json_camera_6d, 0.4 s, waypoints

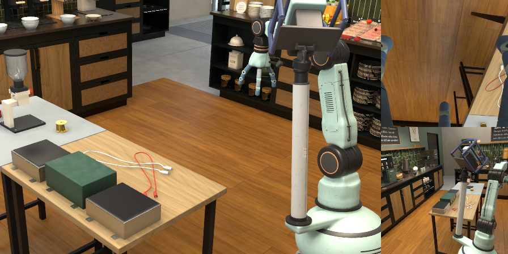R 282 -173 2061, -4 91 40, -92 12 -38, 142, tips 0 -82 147, 71 41 147, -71 41 147. Base. Camera 1796, 4 -92 -40
{"arm": {"position": [0.282, -0.173, 2.061], "rotation": [0.397, 0.384, -0.834, -0.917, 0.123, -0.380], "gripper": 0.142, "thumb": [0.000, -0.082, 0.147], "index": [0.071, 0.041, 0.147], "middle": [-0.071, 0.041, 0.147]}, "base": [0.000, 0.000, 0.000]}

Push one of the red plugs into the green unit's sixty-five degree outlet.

{"arm": {"position": [0.282, -0.173, 2.062], "rotation": [0.397, 0.383, -0.834, -0.917, 0.122, -0.380], "gripper": 0.142, "thumb": [0.000, -0.082, 0.147], "index": [0.071, 0.041, 0.147], "middle": [-0.071, 0.041, 0.147]}, "base": [0.034, -0.021, 0.082]}
